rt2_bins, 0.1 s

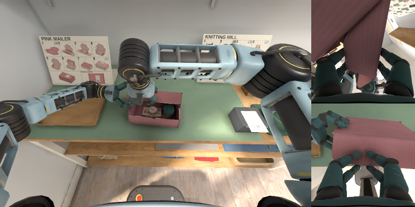R 438 46 1021, 34 -1 -94, -2 -100 0, 12, tips 19 -13 130, 19 15 131, -19 15 131, -19 -15 131. L 519 107 944, -12 -99 -7, 76 -14 63, 62, tips 18 40 131, 19 -39 131, -19 -39 131, -19 39 131. Base. Head 0 51. Camera 130 1 1371, 63 0 -78, 0 -100 0

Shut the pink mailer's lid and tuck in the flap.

0 129 128 120 127 119 128 221 128 127 128 128 128 128 128 128 128 128 128 128 128 128 128 128 128 128 146 128 128 128 128 128 128 128 128 128 128 128 128 128 128 128 128 128
